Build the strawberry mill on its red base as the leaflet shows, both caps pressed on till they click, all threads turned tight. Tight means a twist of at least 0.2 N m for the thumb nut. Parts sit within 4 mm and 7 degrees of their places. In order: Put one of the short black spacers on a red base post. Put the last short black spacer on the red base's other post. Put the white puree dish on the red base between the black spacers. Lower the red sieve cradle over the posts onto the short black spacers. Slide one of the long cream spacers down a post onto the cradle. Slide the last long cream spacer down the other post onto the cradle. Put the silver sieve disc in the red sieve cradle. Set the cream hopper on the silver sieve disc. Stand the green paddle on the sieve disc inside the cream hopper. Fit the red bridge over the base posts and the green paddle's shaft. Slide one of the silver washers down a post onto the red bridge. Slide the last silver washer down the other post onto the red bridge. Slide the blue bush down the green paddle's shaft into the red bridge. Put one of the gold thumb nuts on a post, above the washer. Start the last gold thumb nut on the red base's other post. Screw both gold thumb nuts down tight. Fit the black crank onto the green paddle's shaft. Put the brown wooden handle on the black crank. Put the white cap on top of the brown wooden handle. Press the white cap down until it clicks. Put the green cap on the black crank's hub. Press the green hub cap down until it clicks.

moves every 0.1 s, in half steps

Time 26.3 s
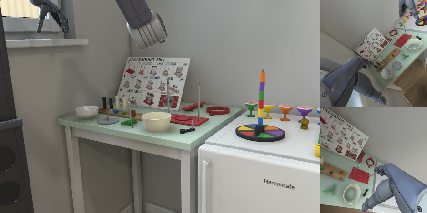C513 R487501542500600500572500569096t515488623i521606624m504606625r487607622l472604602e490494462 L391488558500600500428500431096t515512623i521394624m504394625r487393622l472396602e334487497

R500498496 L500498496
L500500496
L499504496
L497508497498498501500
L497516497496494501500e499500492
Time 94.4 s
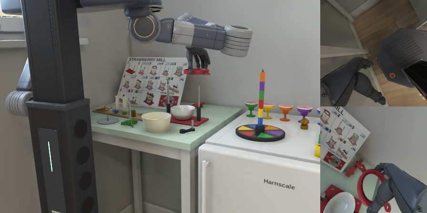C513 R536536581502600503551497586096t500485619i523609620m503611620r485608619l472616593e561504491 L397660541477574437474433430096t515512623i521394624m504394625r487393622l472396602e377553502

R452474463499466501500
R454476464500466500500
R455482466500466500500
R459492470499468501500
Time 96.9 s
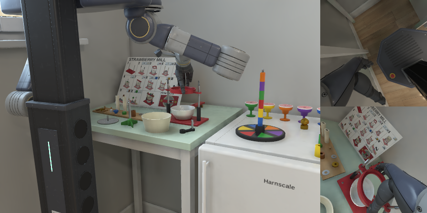C513 R521558570500600503511497599096t500485619i523609620m503611620r485608619l472616593e553520473 L397660541477574437474433430096t515512623i521394624m504394625r487393622l472396602e377553502

R497560500e480532486
R499556499e480528486
R497548497e485522487
R496534499e490514493
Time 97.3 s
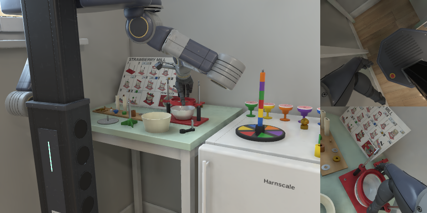C513 R521569570500600503511497599096t500485619i523609620m503611620r485608619l472616593e548526470 L397660541477574437474433430096t515512623i521394624m504394625r487393622l472396602e377553502

R497520500
R499508499
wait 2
Rt500509503i500497501m500496501r500497501
Rt500503501i500499500m500499500r500499500
Rt500499499i500501499m500501499r500501500l500501499
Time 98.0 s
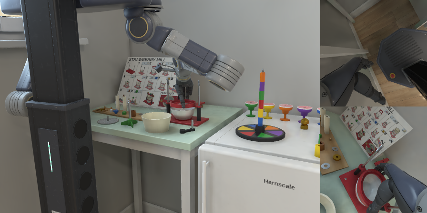C513 R521572570500600503511497599096t501484619i523609620m503612620r485608619l472616593e548527470 L397660541477574437474433430096t515512623i521394624m504394625r487393622l472396602e377553502

Rt500498499i500502499m500502499r500502500l500502498
Rt500497498i500504498m500503498r500503500l499503497
R499496499t500497498i500504498m500503498r500503500l500502498
R499480499t502495498m500503499r500505498l500499501
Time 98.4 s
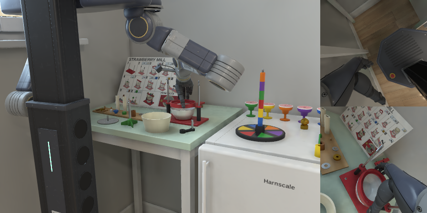C513 R521572570500600503511497599096t501482618i523613618m503614618r485611619l471619591e548527470 L397660541477574437474433430096t515512623i521394624m504394625r487393622l472396602e377553502

R499466499t508494498i499502499m501502500r501509494l501498502
R496462499t510495499i499503500m501502500r502508494l501498502
R496462499t509497499i499503499m501502500r502505497
R499476499t508499499i499502499r501501499
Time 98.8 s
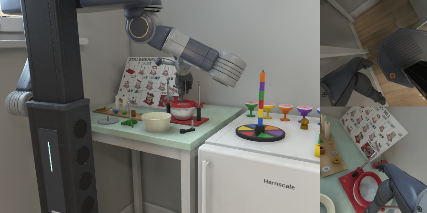C513 R521564570500600503511497599096t510475616i522617617m504618618r487621613l472617593e550524471 L397660541477574437474433430096t515512623i521394624m504394625r487393622l472396602e377553502

Rt503500499i499501499
Rt502500500i499501500m500501500r500499500
Ri500501500
hold
Rt501501501i501498501r500498501
Rt501504503i501494504m501496502r500476505l500493505
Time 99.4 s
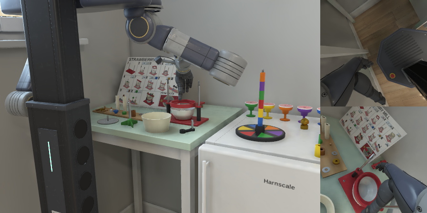C513 R521563570500600503511497599096t515476616i522618617m504619618r487618614l472616593e550524471 L397660541477574437474433430096t515512623i521394624m504394625r487393622l472396602e377553502

Rt503508505i502489507m502492505r501438493l503461514
Rt500511506i502488507m502489507r502428466l506430496
Rt500509505m501491506r502450450l507434464
Ri500497502r502482462l504465456
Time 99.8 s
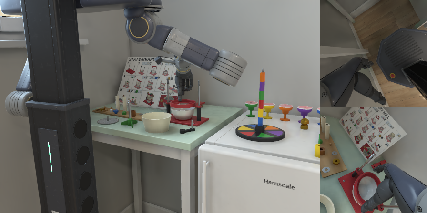C513 R521563570500600503511497599096t516487623i524605624m506608625r489541576l479540578e550524471 L397660541477574437474433430096t515512623i521394624m504394625r487393622l472396602e377553502

Rt499502501m500498501r501497487l501493471
Rr501500498l500500490
R499492499t499509502i500496501m500495500r500500497
R497466500t500512502i500489501m500488500l501500498
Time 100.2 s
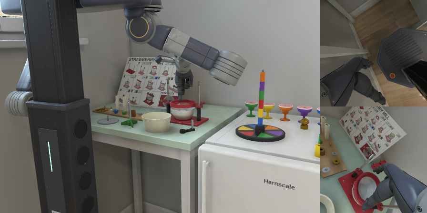C513 R521562569500600502511498599096t514491624i523601626m506604626r490540568l478539560e550523471 L397660541477574437474433430096t515512623i521394624m504394625r487393622l472396602e377553502

R496436501500498500500t500513501i501490500
R490414501500496500500t501509500i501493499m500489500e531450526
R480404503500494500500i500492499m500488500e534440537
R459408507500492500500i500489500m500488500e532440558
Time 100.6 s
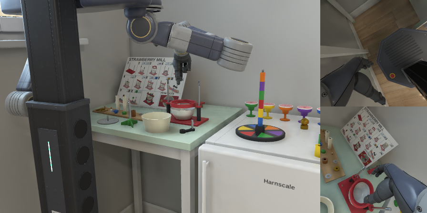C513 R518543570500600503508497600069t516504626i524588626m506588626r490540566l479539559e556514477 L397660541476574437474433430096t515512623i521394624m504394625r487393622l472396602e377553502

R439422509500492500500t500503498i500489500m500488500
R419450515499492499500t499509500i500489500m500488500
R405478518497490500500t499511500i500489500m500489500
R399500520499490501500t500511500i500495500m500494500e499478619
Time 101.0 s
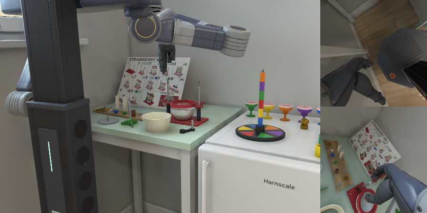C513 R502534573500600502501498600049t515511625i524575626m506575626r490540566l479539559e561504498 L397660541476574437474433430096t515512623i521394624m504394625r487393622l472396602e377553502

R398516522500492500500t500510500i500495500m500496500e486482623
R401522528500492500500t500501499m500497499e474490624
R404524533500492500500t501512497i499490498m500492497r500500498l500500499e458498623
R408526540500492500500t500502500i500499500m500499500r500500499l500500501e448502613
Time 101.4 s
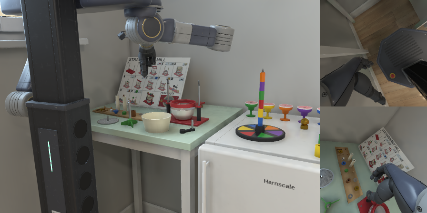C513 R481538580500600501495499600034t515520624i523569625m506569624r490540566l479539559e555501526 L397660541476574437474433430096t515512623i521394624m504394625r487393622l472396602e377554502

R412524550500492500500t501512498i500495499m500496499r500500499l500500499e444504600
R416524557500492500500t499499501i501504500m500504501r500500501l500500501e439508589
R422524563500492500500e441508575
R430524569501492501500i500504501e442510560
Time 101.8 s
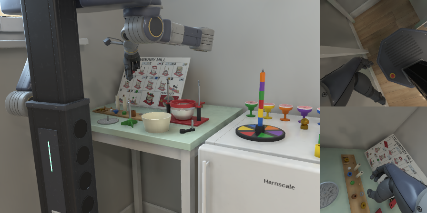C513 R460545595500600500488500599031t515524624i524570625m506570625r490540566l479539560e541502547 L397660541477574437474433430096t515512623i521394624m504394625r487393622l472396602e377553502

R436524574501492501500e442510552
R437528576500492500500e440510548
R441534575500492500500e442512541
R449542565501494501500e445516532
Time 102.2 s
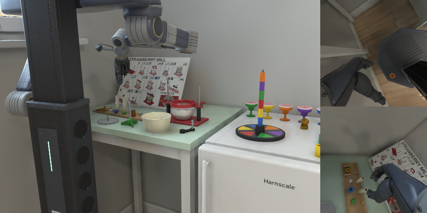C513 R447552611501600500483501599033t515523624i524571626m506571625r490540566l479539560e527504558 L396660541477574437474433430096t515512623i521394624m504394625r487393622l472396602e377553502

R459546555501494501500
R474546534501494501500
R491542514
R500530503
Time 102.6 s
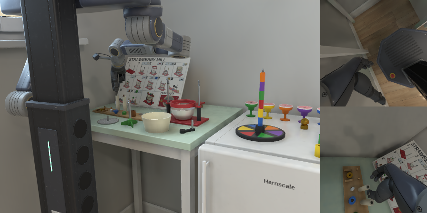C513 R442562618500600500480500598033t515523624i524571626m506571625r490540566l479539560e520509561 L396660541477574437474433430096t515512623i521394624m504394625r487393622l472396602e377553502

R501518499
R503510497
hold
hold
R500498497
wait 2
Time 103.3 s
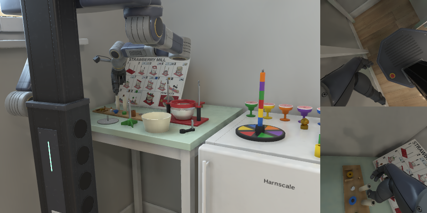C513 R442564618500600500480500598033t515523624i524571626m506571625r490540566l479539560e520511560 L396660541477574437474433430096t515512623i521394624m504394625r487393622l472396602e377553502

hold
hold
hold
R503498497
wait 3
R501512499
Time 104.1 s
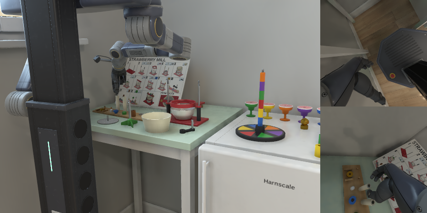C513 R442564618500600500480500598033t515523624i524571626m506571625r490540566l479539560e520511560 L396660541477574437474433430096t515512623i521394624m504394625r487393622l472396602e377553502

R504526499e499506499
R503530497499500499500
R500528497
R500528497
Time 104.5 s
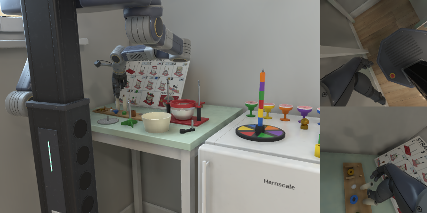C513 R443569618500600499480501598033t515523624i524571626m506571625r490540566l479539560e520513559 L396660541477574437474433430096t515512623i521394624m504394625r487393622l472396602e377553502

R501522499
R500512497
R500504497
hold
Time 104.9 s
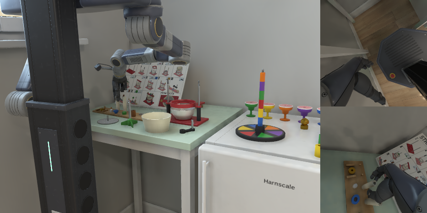C513 R443573618500600499480501598033t515523624i524571626m506571625r490540566l479539560e520515559 L396660541477574437474433430096t515512623i521394624m504394625r487393622l472396602e377553502

hold
Rt500504501i500495500m500497501
Rt500505501i500494500m500496501
Rt500505500i500494500m500495500
Rt500507500i500494500m500494500
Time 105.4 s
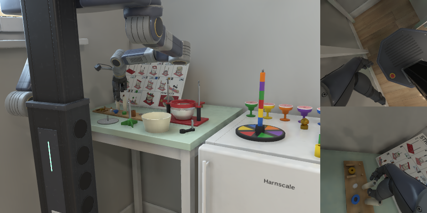C513 R443573618500600499480501598024t515527625i524565626m506567626r490540566l479539560e520515559 L396660541477574437474433430096t515512623i521394624m504394625r487393622l472396602e377553502

Ri500494500m500494500
Rt500505500i500494500m500495500
Rt500506500i500494500m500494500
Rt500501499i500499499m500494499
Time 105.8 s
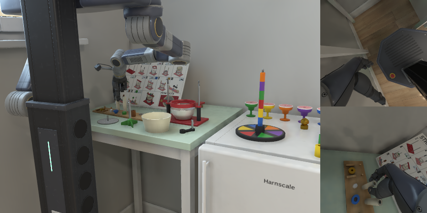C513 R443573618500600499480501598012t514532625i524559626m506560626r490540566l479539560e520515559 L396660541477574437474433430096t515512623i521394624m504394625r487393622l472396602e377553502

Rm500494499
Rt501511497i499494498m500497498r500500499l500500499
Rt502520494i498490497m500496497r500500497l501500497
Rt502520494i498489497
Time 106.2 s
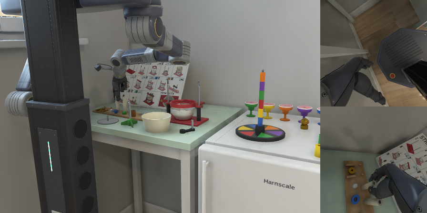C513 R443573618500600499480501598010t515533625i524559626m506557625r490540566l478539559e520515559 L396660541477574437474433430096t515512623i521394624m504394625r487393622l472396602e377553502

R500496497t502517495m500495498r500500497l501501497
R500488497m500494497r500500497l501501497
R501478499
R501460499500498500500i497488496r500500497l500500498
